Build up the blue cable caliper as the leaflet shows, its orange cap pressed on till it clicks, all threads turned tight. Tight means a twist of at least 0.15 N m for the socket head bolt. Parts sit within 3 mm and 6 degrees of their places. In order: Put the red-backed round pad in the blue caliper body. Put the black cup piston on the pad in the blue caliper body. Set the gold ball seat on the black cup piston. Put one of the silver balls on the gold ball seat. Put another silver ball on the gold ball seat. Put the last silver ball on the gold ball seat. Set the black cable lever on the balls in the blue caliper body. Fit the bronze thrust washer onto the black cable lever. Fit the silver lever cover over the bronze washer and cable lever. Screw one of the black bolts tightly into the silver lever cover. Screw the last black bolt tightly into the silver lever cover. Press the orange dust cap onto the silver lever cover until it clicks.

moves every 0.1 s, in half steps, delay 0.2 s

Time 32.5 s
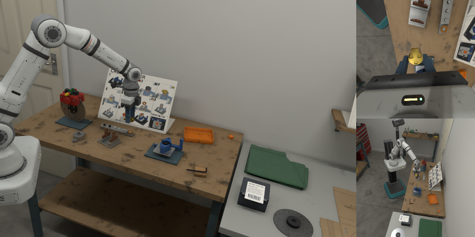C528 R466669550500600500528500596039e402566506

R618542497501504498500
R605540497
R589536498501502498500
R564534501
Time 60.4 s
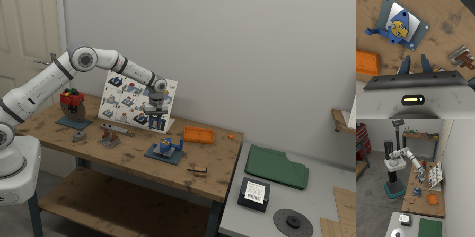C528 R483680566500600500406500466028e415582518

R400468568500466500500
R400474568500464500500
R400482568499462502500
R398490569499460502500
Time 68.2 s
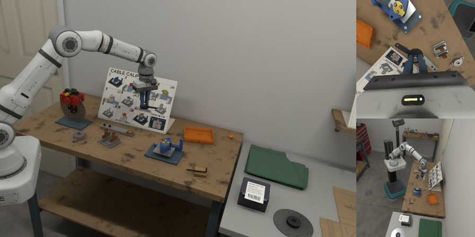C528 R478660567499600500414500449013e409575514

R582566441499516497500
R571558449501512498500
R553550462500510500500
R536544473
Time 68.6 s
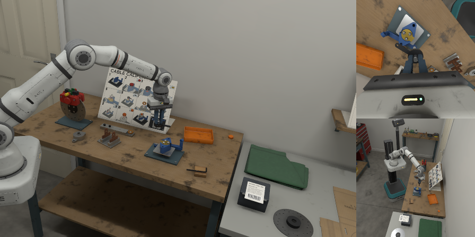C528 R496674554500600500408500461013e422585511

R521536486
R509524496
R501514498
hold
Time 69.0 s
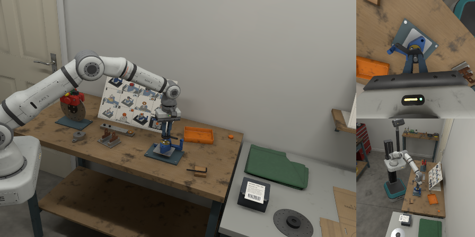C528 R504683549500600500407499464013e427591511

hold
hold
R500498500500502500500
hold
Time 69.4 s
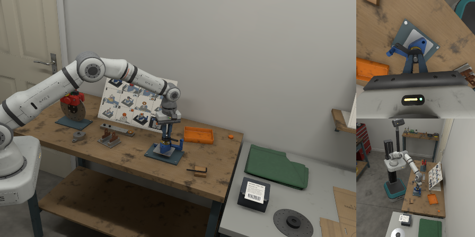C528 R504685549500600500407500464013e427591511

hold
R497500501
R497504501
R500506500
R500508500
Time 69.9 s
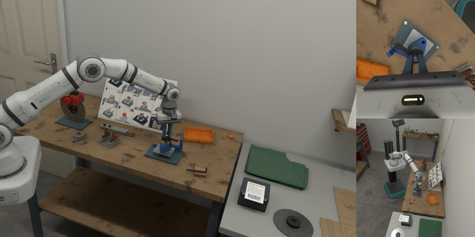C528 R504685549500600500406500465013e427592511

R500508500
R500510500
R500508500
R500506500
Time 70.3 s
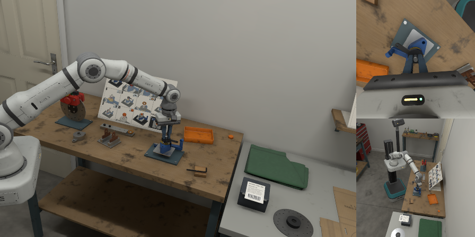C528 R504687549500600500406500465013e428593511

R498504499
hold
R500502500500500500510
R500500500500500500509
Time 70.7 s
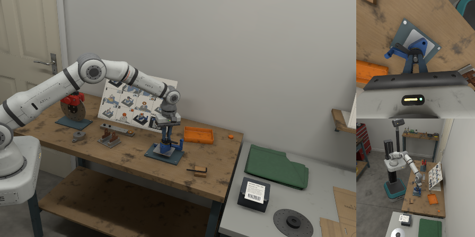C528 R504689549500600500406500465013e428593511

hold
hold
hold
R500500500
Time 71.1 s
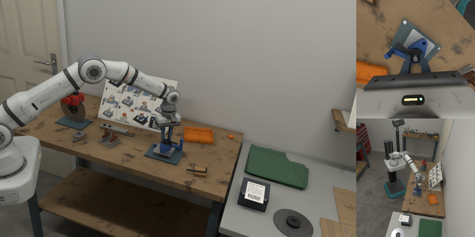C528 R504689549500600500406500465022e428593511

hold
hold
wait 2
R498484499
R494470504500498500518
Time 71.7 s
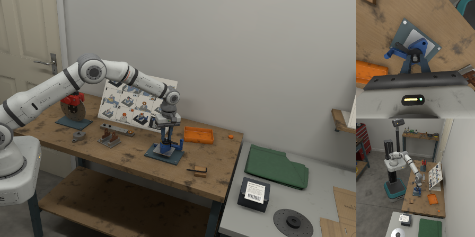C528 R504689549500600500406500465022e428593511

R474472520501496498500
R448486541500492500500
R424500560500482500500
R407508572500472500500
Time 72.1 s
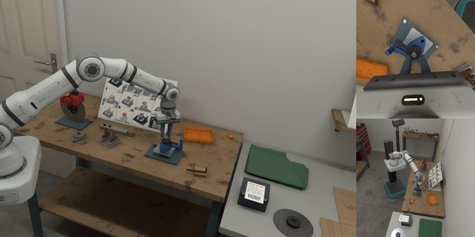C528 R500684552500600500407500463022e424589513

R400510577500464500500
R399510579500460500500
R400520577500460500500
R405530573500462500500
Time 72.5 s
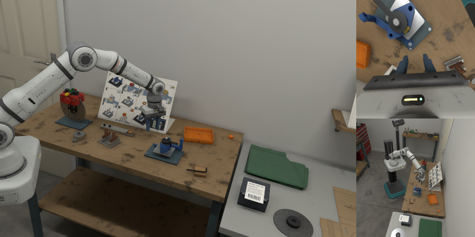C528 R481686567500600500417500444040e414583520

R419540562502470501500
R434544550501478503500
R452542536499486502500
R467538526500492500500
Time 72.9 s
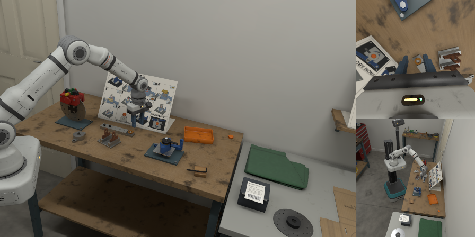C528 R462693582500600500434500425040e407583529

R484528514
R494520504
R500510500
hold
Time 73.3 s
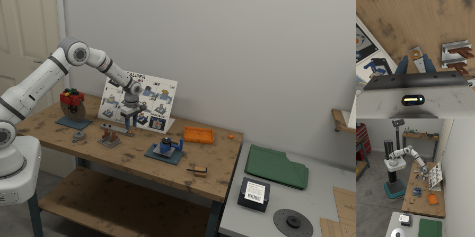C528 R456700586500600500438500421040e406586532

hold
hold
hold
R497508501
R497518501
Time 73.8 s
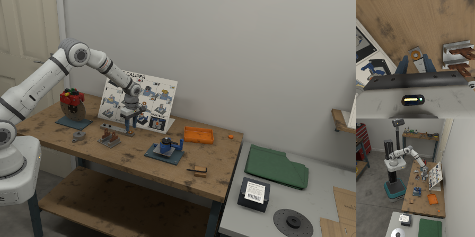C528 R456701586500600500438500422040e406586532

R497522501
R498520499
R498514499
R500508500
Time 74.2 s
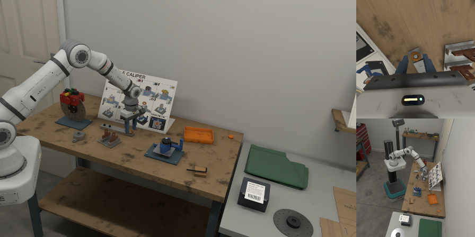C528 R456705587500600500438500422040e407588533

hold
hold
R500500500
hold
R500500500500500500460
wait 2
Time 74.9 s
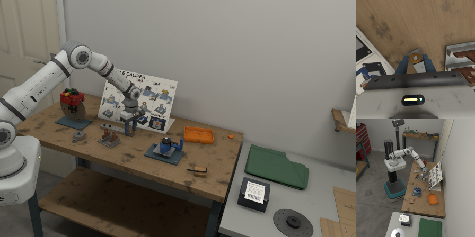C528 R456706587500600500438500422040e407589534

hold
hold
hold
R500496500
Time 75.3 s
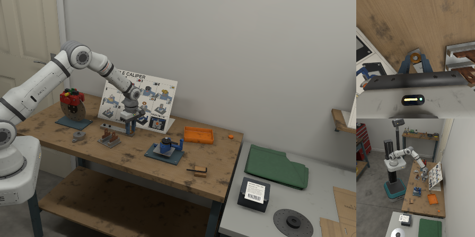C528 R456706587500600500438500422029e407589534

R501484498
R505470496
R515454488
R528442476
R544426466
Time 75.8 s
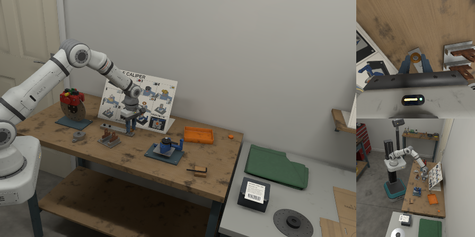C528 R457701585500600500438500422029e407586532

R556418457
R567422447
R576438440500502500500
R584462433
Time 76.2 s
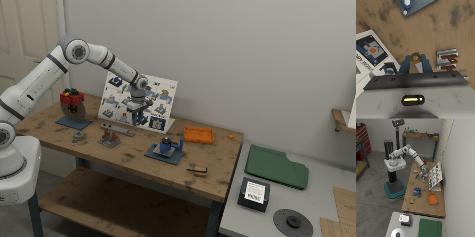C528 R468684577500600500438500422029e408580523

R590482429
R593494428
R590496429498502499500
R579496437
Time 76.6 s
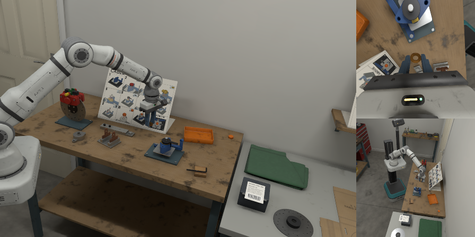C528 R487679562500600500437500422029e417582515

R567498447
R549508462
R533516474
R515520488
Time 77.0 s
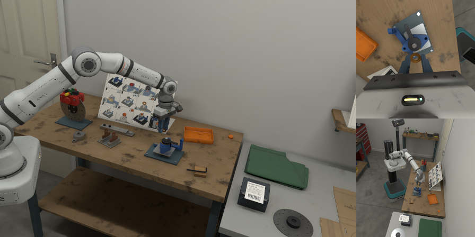C528 R502679550500600500436500423029e425588511

R506516496
R500510500
hold
hold
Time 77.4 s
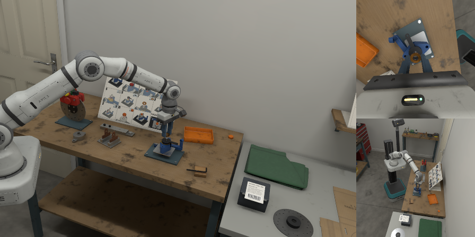C528 R504683549500600500437500423029e427591510

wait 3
R500502500
R501506498
R501510498
R501512498
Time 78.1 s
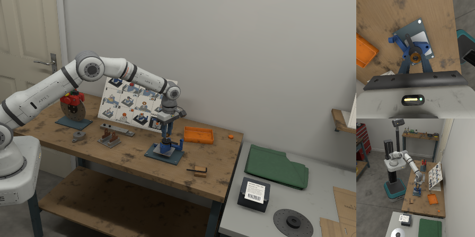C528 R504683549500600500437500423029e427591510

R499510497
R498510499
R500510500
R500512500
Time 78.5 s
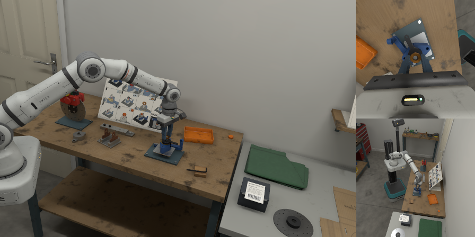C528 R504686548500600500436500423029e427592510

R500510500
R500508500
R500508500
R500506500
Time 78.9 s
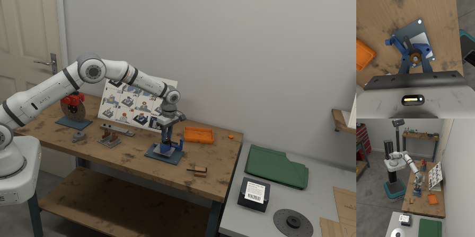C528 R504688548500600500437500423029e428593511

R500504500502500501510
R500500500502500501507
R500500500500500500500
hold
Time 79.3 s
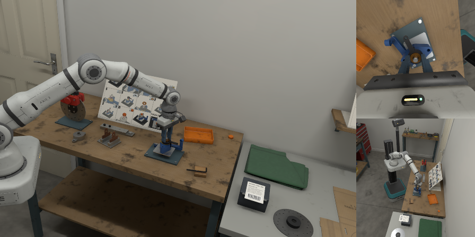C528 R504689548500600500436500423037e428593511

hold
hold
R498482499
R491468500500500500534
R469462504
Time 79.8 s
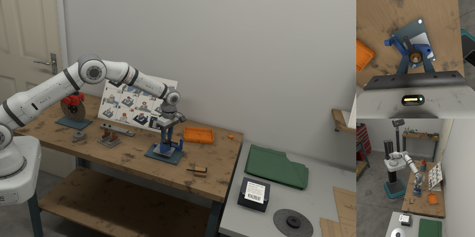C528 R504689548500600500437500423036e428593511

R438468511
R406476517500502500500
R384482522
R374488523500502500500
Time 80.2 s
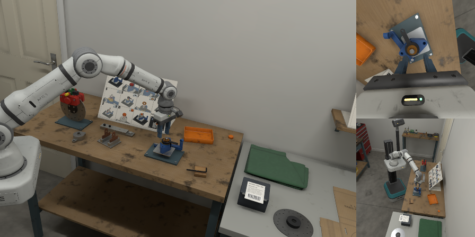C528 R495682550500600500436500423051e419582510

R372492522500504500500
R373494521499504502500
R373496521499504502500
R374498523499504502500
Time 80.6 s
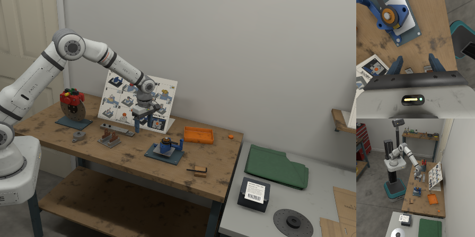C528 R468680555501600500435501424070e403568511

R371500524499504502500
R372500522
R374500523502504501500
R374500523502504501500
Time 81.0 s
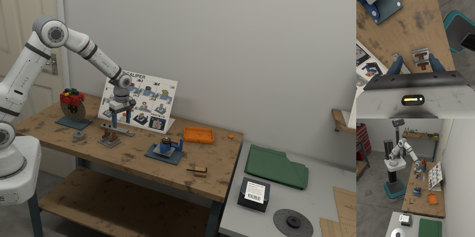C528 R441680560500600500432500426070e389560511

R372504522499504502500
R376522522
R386540521500502500500
R408556518502502501500
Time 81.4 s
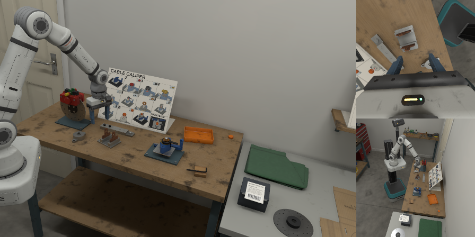C528 R414681564501600500430500428070e376556511

R430562514501502503500
R453558508
R470546505
R483532503
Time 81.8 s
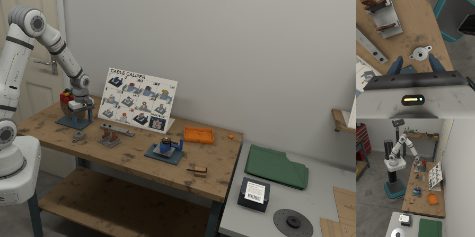C528 R396692568500600500430500429070e373559519

R493522501
R499512502
hold
hold
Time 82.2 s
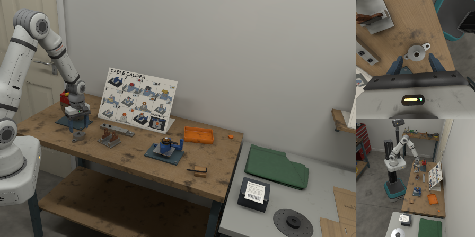C528 R393699568500600500429500429070e373562523

hold
R498508499
R496516498500502500500
R496524498
R496526498
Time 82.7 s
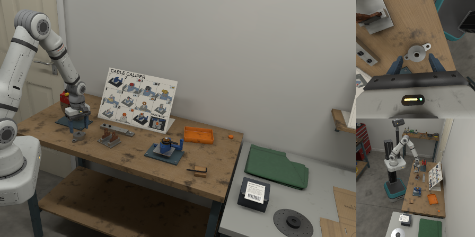C528 R393700568500600500429500429070e374563525

R499524497
R500520500
R500514500
R500508500
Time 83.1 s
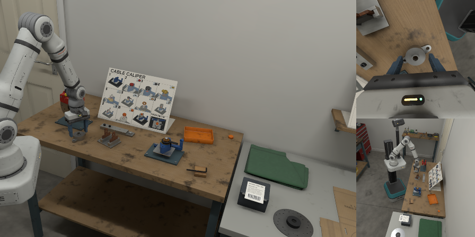C528 R392705568500600500429500430070e375565528

hold
R500500500
hold
hold
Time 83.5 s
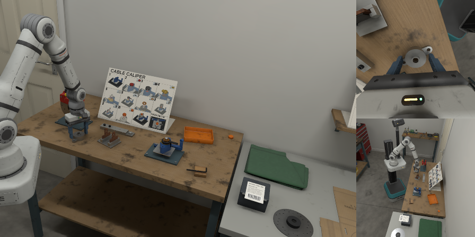C528 R392707568500600500429500430070e376566529

R500500500500500500460
R500500500500500500460
R500500500500500500460
R500500500500500500460
R500500500500500500460
R500500500500500500490
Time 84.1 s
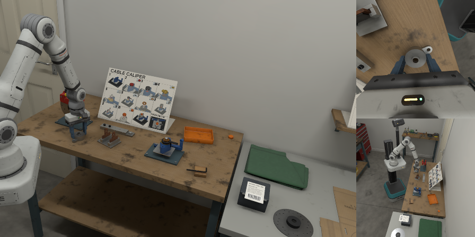C528 R392707568500600500429500430056e376566529

R501490498500500500490
R503476499500500500490
R510456498500508500500
R522436496500524500500
R537418494500540500500
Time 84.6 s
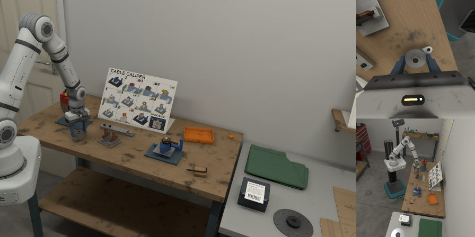C528 R393702568500600500427500431055e375563525

R547406490500556500500
R556408491500566500500
R564422490498568499500
R572446487498568499500
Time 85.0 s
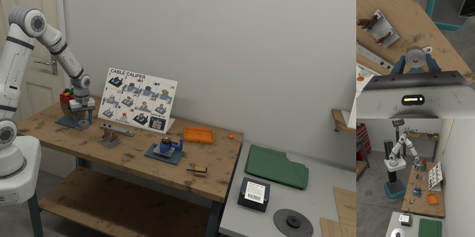C528 R403684566500600501407500464055e373556512

R579468486500568500500
R583484486500568500500
R581494487500568500500
R579500486498568499500
